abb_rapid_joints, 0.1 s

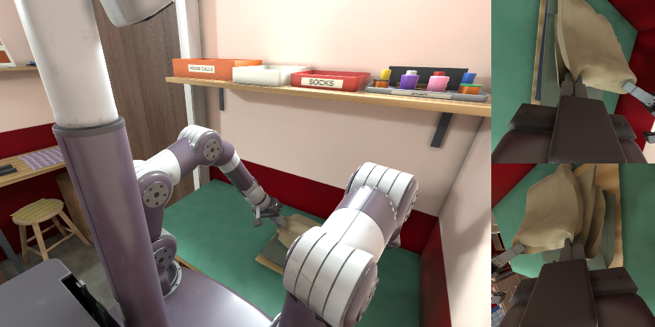R joints 11 9 51 84 67 34 -62, 509 -161 133, 40 45 -80, 1 -87 -49, 5. L joints -6 7 54 83 77 25 -57, 511 53 130, 40 -45 -80, 0 -87 49, 6. Torso joints 683. Base. Camera -144 -219 717, 75 50 -43, 56 -83 1
T_ROB_R: MoveAbsJ [11.3,9.0,51.2,84.0,66.6,34.3,-62.2], vmax, fine, tool0;
T_ROB_R: g_MoveTo 5.2;
T_ROB_L: MoveAbsJ [-5.8,7.0,54.4,83.2,76.8,24.5,-57.2], vmax, fine, tool0;
T_ROB_L: g_MoveTo 6.4;
Set_torso [683.5];
Set_base [0.0,0.0,0.0];

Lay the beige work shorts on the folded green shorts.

T_ROB_R: MoveAbsJ [12.4,9.6,52.4,84.8,65.8,35.9,-63.3], vmax, fine, tool0;
T_ROB_R: g_MoveTo 0.0;
T_ROB_L: MoveAbsJ [-5.2,6.7,56.5,84.0,77.1,26.4,-58.9], vmax, fine, tool0;
T_ROB_L: g_MoveTo 6.0;
